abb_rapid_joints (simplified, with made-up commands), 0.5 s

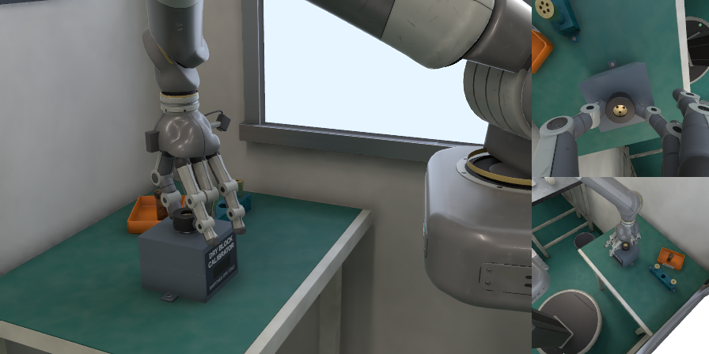R joints -28 59 -66 109 45 71 125, 543 -181 978, 0 0 -100, -85 53 0, 42, tips 0 -34 175, 30 95 176, 0 31 177, -30 102 174. Torso joints 862. Camera 185 715 1377, 23 -91 -33, -97 -24 -2
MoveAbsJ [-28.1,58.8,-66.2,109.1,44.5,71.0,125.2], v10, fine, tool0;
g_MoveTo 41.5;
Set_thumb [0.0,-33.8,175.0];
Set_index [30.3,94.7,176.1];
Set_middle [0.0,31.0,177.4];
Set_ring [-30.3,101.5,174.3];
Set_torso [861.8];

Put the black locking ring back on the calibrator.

MoveAbsJ [-29.6,61.5,-68.6,109.2,46.6,73.7,136.7], v30, fine, tool0;
g_MoveTo 53.4;
Set_thumb [0.0,-40.4,175.2];
Set_index [30.3,101.7,172.6];
Set_middle [0.0,37.5,177.7];
Set_ring [-30.3,107.2,170.4];
